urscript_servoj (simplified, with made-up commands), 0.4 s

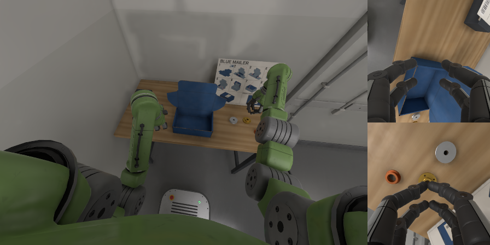R joints 15 37 47 18 46 -128 -10, 642 -344 987, 0 0 -100, 75 66 1, 0, tips 18 -8 147, 18 6 147, -18 7 147, -18 -7 147. L joints -9 -47 86 96 47 -142 -100, 443 175 1071, 45 7 -89, 83 33 44, 39, tips 18 27 147, 18 -27 147, -18 -28 147, -18 27 147. Torso joints 738. Base. Head 8 56. Camera 103 9 1572, 55 8 -83, 14 -99 0
right: servoj([0.2569, 0.6479, 0.8281, 0.3116, 0.8009, -2.2316, -0.1824])
right: rq_move(255)
right: set_thumb([0.018, -0.008, 0.147])
right: set_index([0.018, 0.006, 0.147])
right: set_middle([-0.018, 0.007, 0.147])
right: set_ring([-0.018, -0.007, 0.147])
left: servoj([-0.1581, -0.8148, 1.5065, 1.6795, 0.8179, -2.4734, -1.7487])
left: rq_move(176)
left: set_thumb([0.018, 0.027, 0.147])
left: set_index([0.018, -0.027, 0.147])
left: set_middle([-0.018, -0.028, 0.147])
left: set_ring([-0.018, 0.027, 0.147])
set_torso([0.738])
set_base([0.000, 0.000, 0.0000])
set_head([0.1407, 0.9765])

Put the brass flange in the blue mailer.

right: servoj([0.2652, 0.6935, 0.7265, 0.3227, 0.7587, -2.1642, -0.2470])
right: rq_move(173)
right: set_thumb([0.018, -0.030, 0.147])
right: set_index([0.018, 0.030, 0.147])
right: set_middle([-0.018, 0.030, 0.147])
right: set_ring([-0.018, -0.030, 0.147])
left: set_middle([-0.018, -0.027, 0.147])
set_base([0.000, 0.000, -0.0001])
